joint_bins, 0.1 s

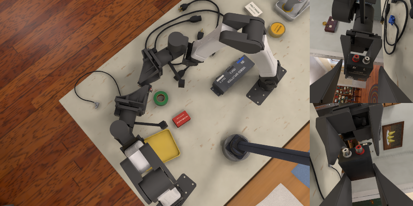R joints 28 31 124 -67 45 92, 411 57 145, 29 96 3, -1 -3 100, 40. L joints 12 13 150 -72 40 87, 379 70 140, 48 -88 -1, 3 3 -100, 62. Camera 118 254 1070, 22 -17 -96, -76 -65 -5

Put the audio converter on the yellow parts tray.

128 128 128 128 128 128 119 129 128 127 128 128 128 211
